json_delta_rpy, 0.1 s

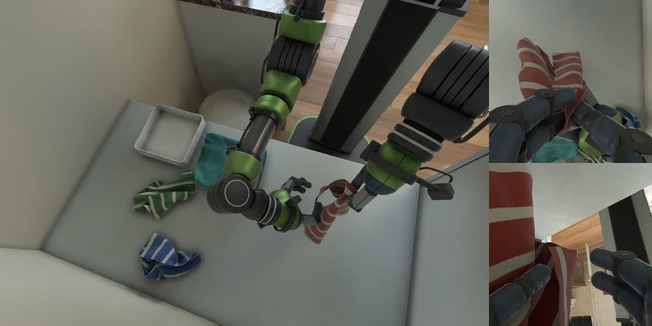R 511 -59 207, -64 42 -64, -54 -84 0, 35, tips 0 -27 145, 12 25 146, -12 26 146. L 527 2 363, 20 -5 -98, 95 -22 21, 0, tips 0 6 146, 12 -4 146, -12 -3 147. Base. Camera 709 -109 831, -32 -20 -93, -43 90 -5

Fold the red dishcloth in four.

{}
